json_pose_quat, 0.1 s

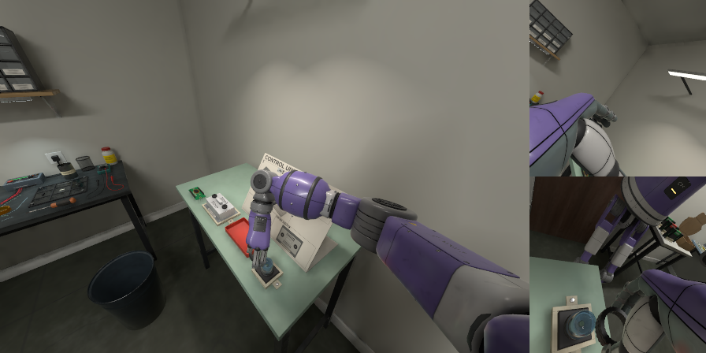R 480 -135 111, 17 10 -98, -91 40 -12, 48, tips 14 15 124, 24 78 125, 7 78 125, -10 43 56. L 479 310 410, 37 -92 -13, -89 -31 -34, 96, tips 15 12 123, 21 -106 124, 4 -106 125, -13 -107 122. Base. Head -20 30. Camera 140 -31 585, 81 -30 -50, -34 -94 0
{"right": {"position": [0.480, -0.135, 0.111], "rotation": [0.101, -0.548, 0.830, -0.005], "gripper": 0.048, "thumb": [0.014, 0.015, 0.124], "index": [0.024, 0.078, 0.125], "middle": [0.007, 0.078, 0.125], "ring": [-0.010, 0.043, 0.056]}, "left": {"position": [0.479, 0.310, 0.410], "rotation": [0.271, 0.538, -0.523, 0.603], "gripper": 0.096, "thumb": [0.015, 0.012, 0.123], "index": [0.021, -0.106, 0.124], "middle": [0.004, -0.106, 0.125], "ring": [-0.013, -0.107, 0.122]}, "base": [0.000, 0.000, 0.000], "head": [-0.351, 0.523]}

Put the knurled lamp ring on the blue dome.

{"right": {"position": [0.472, -0.157, 0.104], "rotation": [0.015, -0.652, 0.758, -0.001], "gripper": 0.034, "thumb": [0.016, 0.030, 0.122], "index": [0.023, 0.071, 0.124], "middle": [0.007, 0.070, 0.124], "ring": [-0.010, 0.042, 0.056]}, "left": {"position": [0.479, 0.311, 0.409]}}
